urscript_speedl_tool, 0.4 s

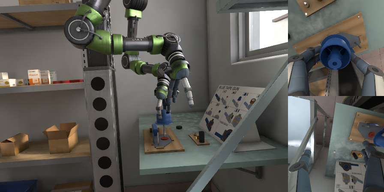R 133 96 695, 0 100 0, -31 0 95, 126, tips 0 -75 146, 12 74 147, -12 74 147. L 88 196 931, 0 100 2, -46 1 -89, 65, tips 0 40 145, 12 -42 147, -12 -41 146. Base. Camera 338, -1 10 100, 100 6 0

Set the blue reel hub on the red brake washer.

speedl(in_tool([0.000, 0.000, 0.000, 0.00, 0.00, 0.00]), a=5) # right
rq_move(0) # right
set_thumb([0.000, 0.000, 0.000]) # right
set_index([0.000, 0.000, 0.000]) # right
set_middle([0.000, 0.000, 0.000]) # right
speedl(in_tool([0.001, 0.001, 0.125, 0.00, 0.00, 0.00]), a=5) # left
rq_move(153) # left
set_thumb([0.000, 0.000, 0.000]) # left
set_index([0.000, 0.000, 0.000]) # left
set_middle([0.000, 0.000, 0.000]) # left
set_base([0.000, 0.000, 0.000])
